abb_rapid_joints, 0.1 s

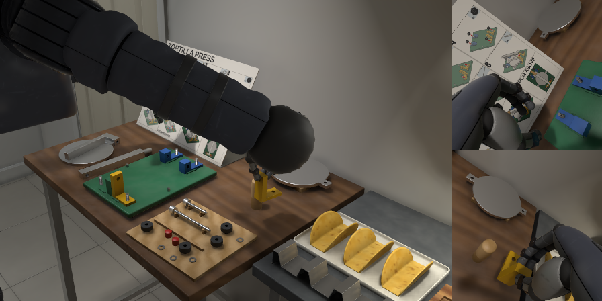R joints 55 44 -87 111 21 -71 83, 507 -158 135, 1 0 -100, 100 -7 1, 10, tips 15 34 124, 23 58 125, 7 59 125, -10 40 60, -21 40 54. L joints 9 34 -14 105 39 -67 -4, 510 249 132, 0 0 -100, -91 42 0, 29, tips 15 -25 124, 24 -69 126, 6 -69 126, -10 -40 66, -21 -39 59. Torso joints 920. Base. Camera -164 -884 699, 55 70 -46, 79 -61 0
T_ROB_R: MoveAbsJ [55.2,44.3,-87.2,110.8,20.9,-71.0,83.0], vmax, fine, tool0;
T_ROB_R: g_MoveTo 9.7;
T_ROB_R: Set_thumb [14.8,33.7,124.2];
T_ROB_R: Set_index [23.3,58.2,125.3];
T_ROB_R: Set_middle [6.7,58.7,125.4];
T_ROB_R: Set_ring [-9.6,40.0,59.7];
T_ROB_R: Set_little [-20.8,40.2,53.9];
T_ROB_L: MoveAbsJ [8.9,33.8,-14.3,105.4,38.6,-66.5,-4.3], vmax, fine, tool0;
T_ROB_L: g_MoveTo 29.5;
T_ROB_L: Set_thumb [15.1,-24.5,124.3];
T_ROB_L: Set_index [24.0,-68.7,125.5];
T_ROB_L: Set_middle [5.9,-69.3,125.7];
T_ROB_L: Set_ring [-9.7,-40.0,66.1];
T_ROB_L: Set_little [-21.4,-39.3,59.3];
Set_torso [920.5];
Set_base [0.0,0.0,0.0];

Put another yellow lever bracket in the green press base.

T_ROB_R: MoveAbsJ [59.2,44.8,-87.4,118.5,25.3,-72.2,76.5], vmax, fine, tool0;
T_ROB_R: g_MoveTo 0.0;
T_ROB_R: Set_thumb [15.8,45.2,120.8];
T_ROB_R: Set_index [22.3,52.5,123.6];
T_ROB_R: Set_middle [6.3,53.6,123.3];
T_ROB_R: Set_ring [-9.6,41.0,56.7];
T_ROB_R: Set_little [-20.8,40.2,51.9];
T_ROB_L: g_MoveTo 29.9;
T_ROB_L: Set_thumb [15.3,-24.6,124.3];
T_ROB_L: Set_index [23.3,-68.3,125.6];
T_ROB_L: Set_middle [5.9,-68.7,125.7];
T_ROB_L: Set_ring [-9.8,-40.0,66.3];
T_ROB_L: Set_little [-21.4,-39.5,59.4];
